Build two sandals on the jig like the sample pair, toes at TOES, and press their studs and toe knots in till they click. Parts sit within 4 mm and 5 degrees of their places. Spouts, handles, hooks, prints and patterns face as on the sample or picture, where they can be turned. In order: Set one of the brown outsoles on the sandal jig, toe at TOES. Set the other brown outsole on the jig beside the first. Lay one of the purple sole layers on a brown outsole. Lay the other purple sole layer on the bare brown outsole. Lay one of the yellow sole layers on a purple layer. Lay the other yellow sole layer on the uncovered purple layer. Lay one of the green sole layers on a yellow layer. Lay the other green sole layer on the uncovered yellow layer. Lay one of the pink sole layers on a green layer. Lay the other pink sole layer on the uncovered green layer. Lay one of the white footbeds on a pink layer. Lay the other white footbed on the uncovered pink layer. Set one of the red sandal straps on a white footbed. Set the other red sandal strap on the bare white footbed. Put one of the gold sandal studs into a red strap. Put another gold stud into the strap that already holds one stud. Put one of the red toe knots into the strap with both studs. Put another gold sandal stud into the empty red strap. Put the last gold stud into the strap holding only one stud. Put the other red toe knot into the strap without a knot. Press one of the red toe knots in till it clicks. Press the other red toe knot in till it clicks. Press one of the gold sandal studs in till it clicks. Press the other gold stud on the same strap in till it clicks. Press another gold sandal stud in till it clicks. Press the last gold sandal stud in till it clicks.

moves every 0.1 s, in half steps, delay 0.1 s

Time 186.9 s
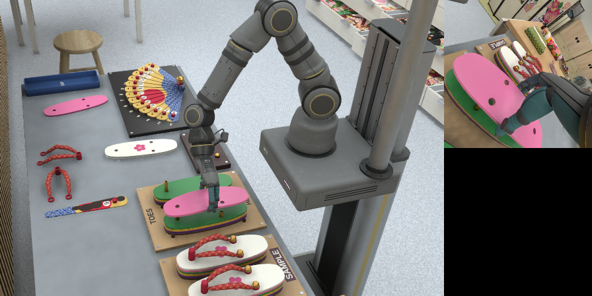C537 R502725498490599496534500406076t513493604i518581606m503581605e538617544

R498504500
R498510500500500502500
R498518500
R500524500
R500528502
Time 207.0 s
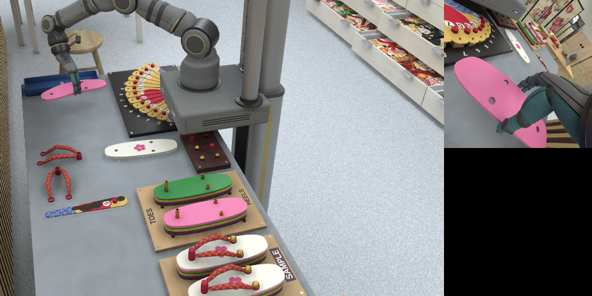C537 R381723639500600499552499415075t513497604i518584605m503585605e434642644

R567444404500506498500
R579472390502508498500
R584488381500508498500
R587496378500508498500
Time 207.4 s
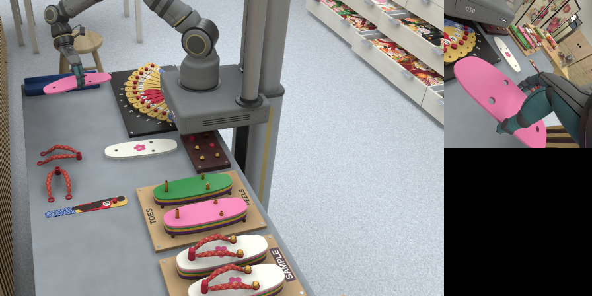C537 R391714625501600499549499413075t513497604i518584605m503585605e443628637

R587500378500508498500
R587500378500508498500
R587500380500508498500
R587500380500508498500
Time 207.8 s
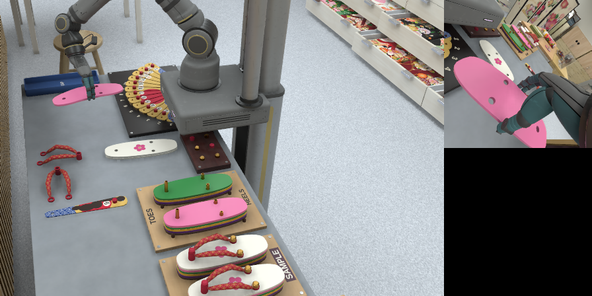C537 R404714606501600499545499411075t513497604i518584605m503585605e451619631

R587500380500508498500
R587500380500508498500
R587498378500508498500
R587498378500508498500
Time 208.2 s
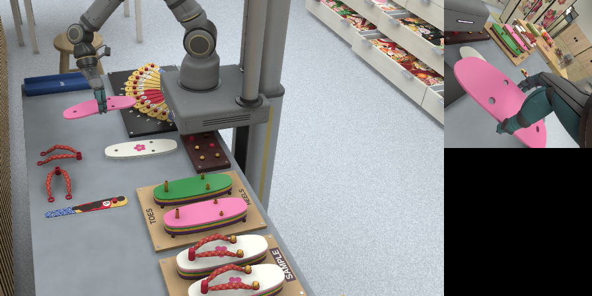C537 R416714590502600499542499409075t513497604i518584605m503585605e457615627

R587498378500508498500
R585498380500508498500
R585500380500508500500
R583500387500508498500
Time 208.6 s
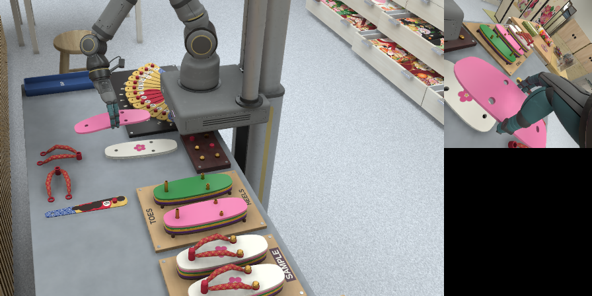C537 R431714568503600500537499407075t513497604i518584605m503585605e464612621

R576502394
R561506415500506498500
R544512438
R528512461
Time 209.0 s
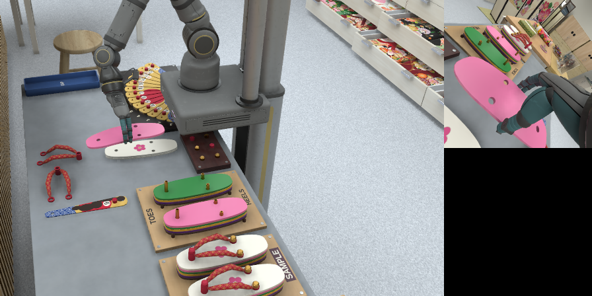C537 R442715552503600500534499406075t513497604i518584605m503585605e465613616

hold
hold
hold
hold
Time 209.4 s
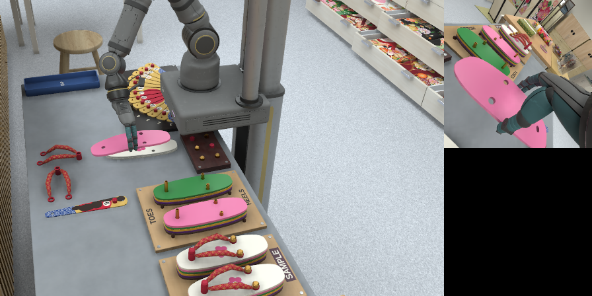C537 R445716549504600500533499406075t513497604i518584605m503585605e464613615

hold
B499501500
B493507500
B483517500
B472528500
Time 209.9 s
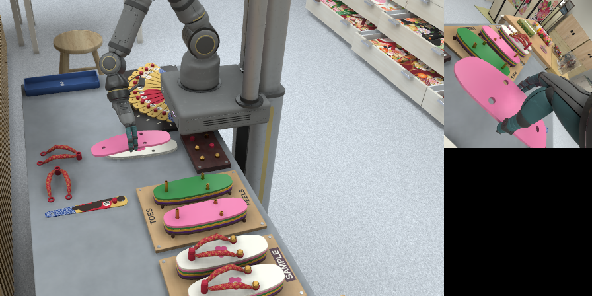C537 R445716548504600500533498406075t513497604i518584605m503585605e465613615

B463536500
B458541500
B455544500
B455545500
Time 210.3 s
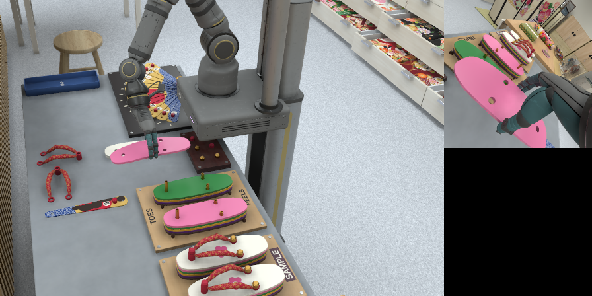C537 R463716540504600500533499406075t513497604i518584605m503585605e482613607

B457543500
B462538500
R496498503 B470530500
B479521500
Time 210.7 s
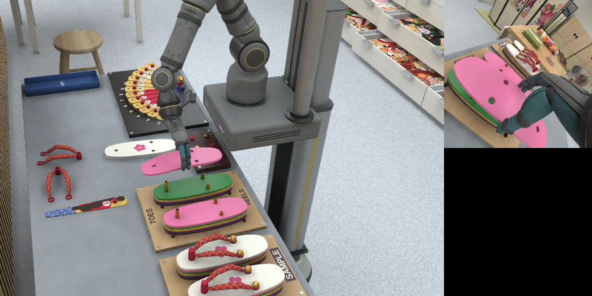C537 R485716529503600500533499406075t513497604i518584605m503585605e504613596

B490510500
hold
hold
hold
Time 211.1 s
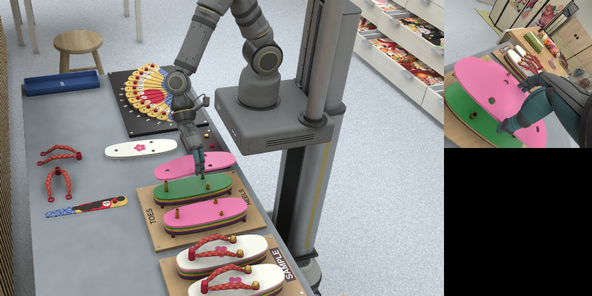C537 R492716526504600500533499406075t513497604i518584605m503585605e511613592

hold
hold
hold
R498510502500500502500
R499522504
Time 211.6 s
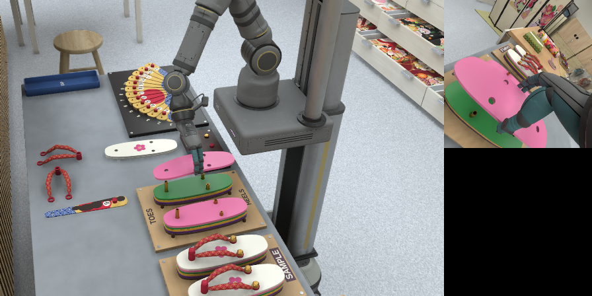C537 R492716526504600500533499406075t513497604i518584605m503585605e511613592

R499534506499500504500
R499540506499500506500
R499538506
R499534506499500506500
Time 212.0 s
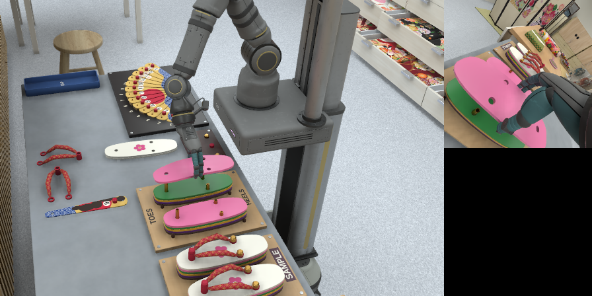C537 R492721526501600500533499406075t513497604i518584605m503585605e507615592

R499524506
hold
hold
hold
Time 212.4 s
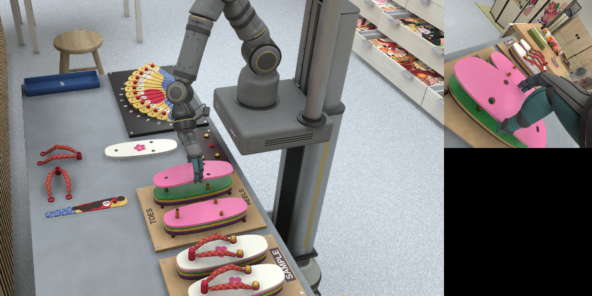C537 R492725527499600499533500406075t513497604i518584605m503585605e505616592

hold
R500504500
R500512498500502500500
R500518498
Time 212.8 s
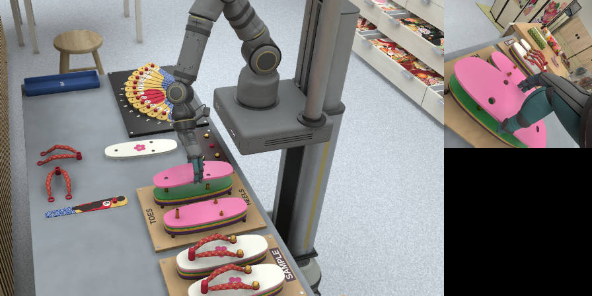C537 R492726527499600499533500406075t513497604i518584605m503585605e505617591

R498524500
R498526500
R500528500
R500528500
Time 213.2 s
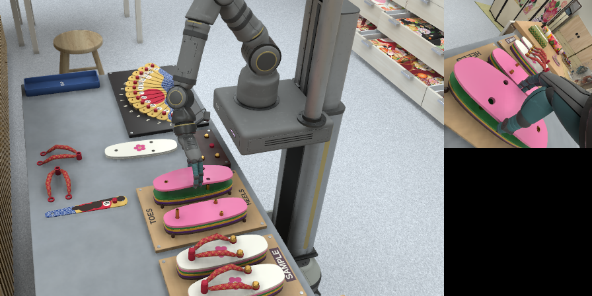C537 R492729527499600499532500405075t513497604i518584605m503585605e502618591

R500530500
R498532502
R498532502
R500524502
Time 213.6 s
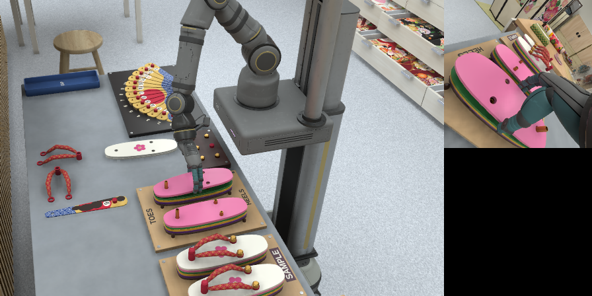C537 R492734526499600499532500405075t512497604i518584605m503585605e498622591

hold
hold
hold
hold
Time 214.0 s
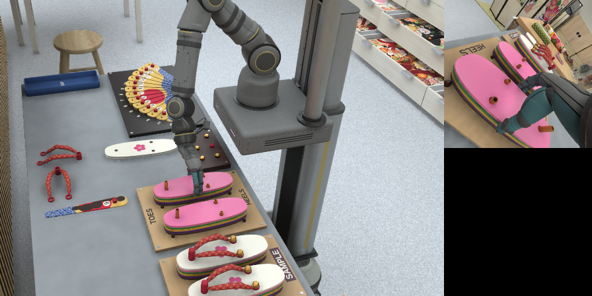C537 R492736526499600499533500405075t512497604i518584605m503585605e495624591

Rt500502500i500499500
R498500500t499500500i500499500m500499500
Rt500499500i500501500m500501500
Rt500498500i500502500m500502500
Rt500498500i500503500m500503500
Rt500497500i500503500m500504500
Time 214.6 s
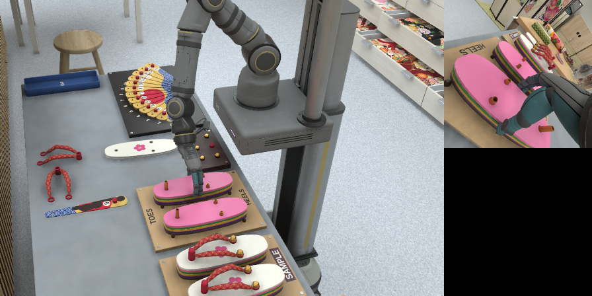C537 R492737526499600499533500405078t512495604i518586605m503586605e495624591

Rt501495499i500503499
hold
Ri500501499
hold
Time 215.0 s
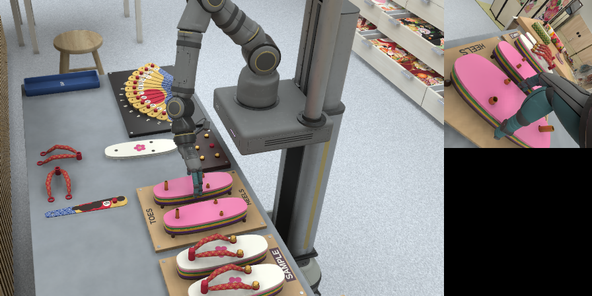C537 R492737526499600499533500405081t513490603i518587605m503590605e495624591

hold
hold
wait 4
R500490502
R500472502
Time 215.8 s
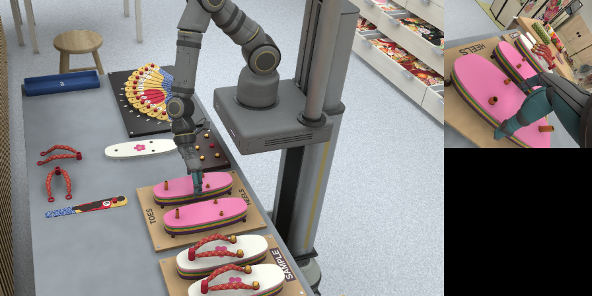C537 R492736526499600499532500405081t513490603i518586605m503590605e495624591

R495446507
R488418514
R471408533
R449418561500502500500
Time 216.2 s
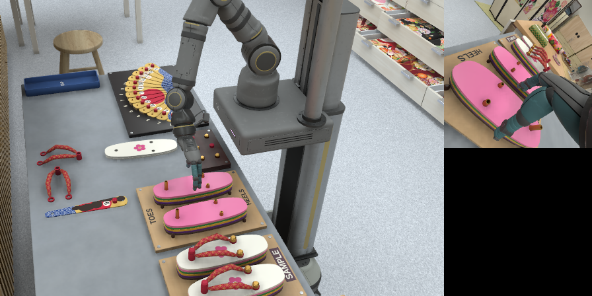C537 R490726528499600499532499405081t513490603i518585605m503590605e504617592

R427442587500504498500
R412468604500504498500
R403486613500504498500
R400494616500504498500
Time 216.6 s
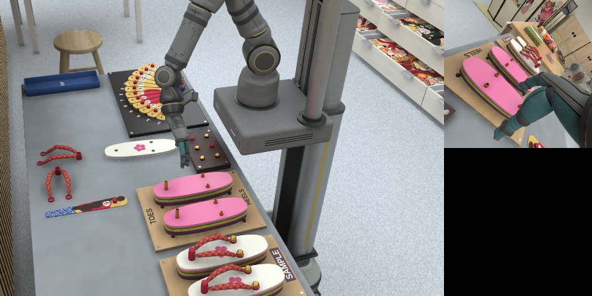C537 R480719540499600499531499405081t513490603i518585605m503590605e509614597

R400498618500506498500
R400500618
R400502618500506500500
R400504618
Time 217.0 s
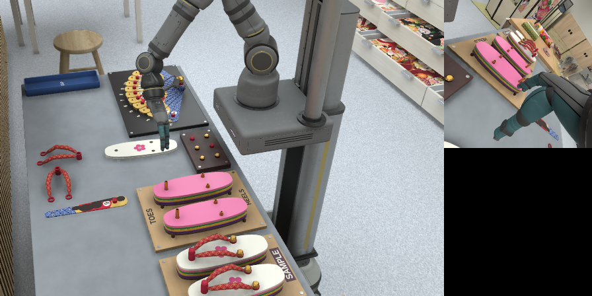C537 R463719560500600498528498404081t513490603i518585605m503590605e503616604

R407514611502506500500e452534526
R417532599e445542523
R438548575
R459554547500502500500
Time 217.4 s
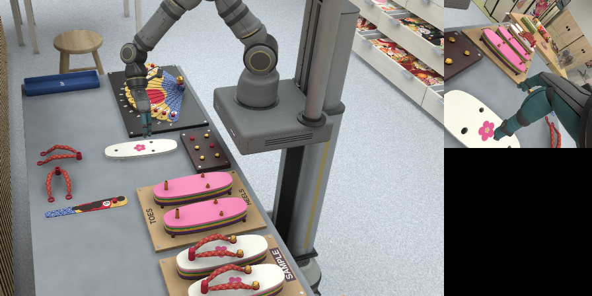C537 R450723576500600498526498403081t513490603i518585605m503590605e495622608

R478546526
hold
R497514505
hold
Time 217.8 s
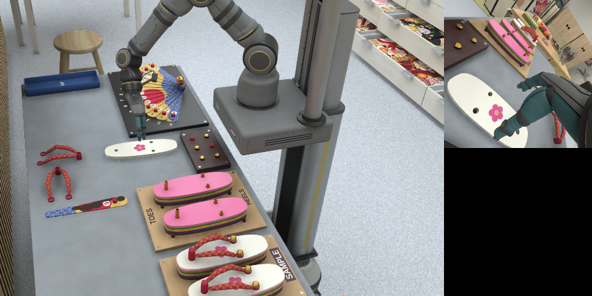C537 R447728579500600498525498403081t513490603i518585605m503590605e491626610

hold
hold
R500514498
R500530498
R500550498
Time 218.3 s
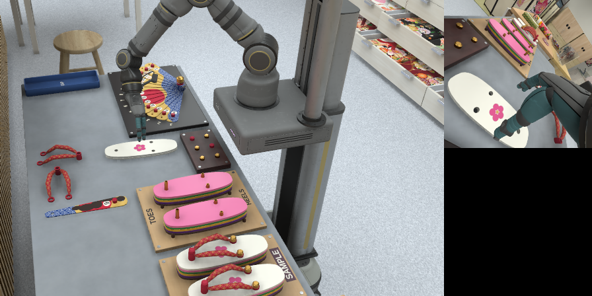C537 R447729579500600498525498403081t513490603i518585605m503590605e490627610

R500562498
R502568500
R502566500502500500500
R502554500
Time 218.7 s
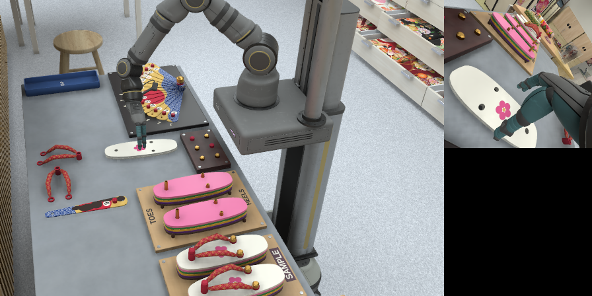C537 R447737579500600498525498403081t513490603i518585605m503590605e487631610

R500540500
R500524500
hold
R500504500
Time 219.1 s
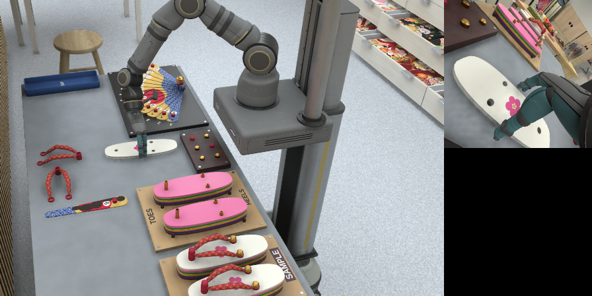C537 R447745579501600499525499403081t513490603i518585605m503590605e483636611

hold
hold
Rt500509501i500497500m500494500
Ri500497500
Ri500499499m500494500
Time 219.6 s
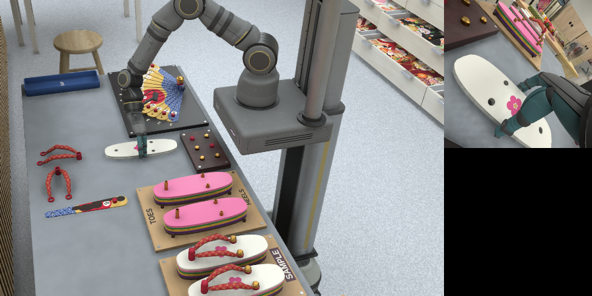C537 R447745579501600499525499403077t513494604i518582606m503585605e483636611

Rt500501500i500505498m500494500
Rm500494501
Rt500505501i500503499m500499500
R500492500
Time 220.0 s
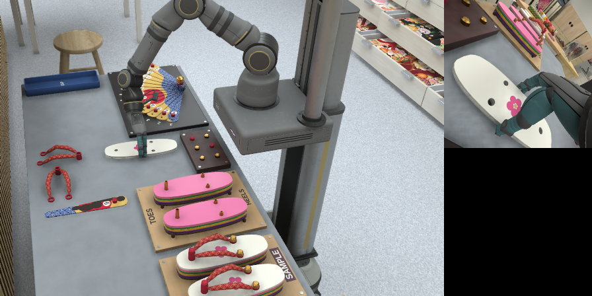C537 R447745579501600499525499403076t513494604i518584606m503582605e483636611

R500476500
R500450500
R500422500
R500400500
